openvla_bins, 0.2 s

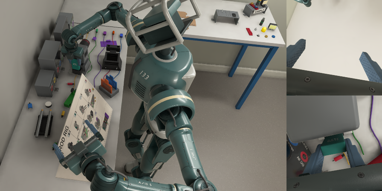R -387 -189 1550, -7 52 85, 97 24 -7, 42. L -224 127 863, -57 -50 65, -77 59 -22, 110. Base. Camera 1226, 10 -63 -77

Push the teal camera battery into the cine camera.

128 126 133 128 128 128 71 128 128 128 128 128 128 255 128 128 128
